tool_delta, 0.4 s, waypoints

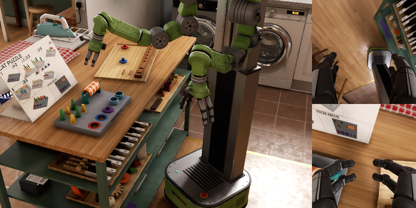R -345 874 1822, -33 94 5, 7 -3 100, 38, tips 18 -27 130, 18 27 131, -18 27 131, -18 -27 131. L 170 840 1286, 0 100 0, -58 0 82, 126, tips 18 74 147, 18 -74 147, -18 -74 147, -18 74 147. Base. Camera 1016, 0 53 85, 100 -1 0

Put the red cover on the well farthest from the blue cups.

R520651514489501531499t500500500i500500500m500500500r500500500 L500500500500500500500 B500500500
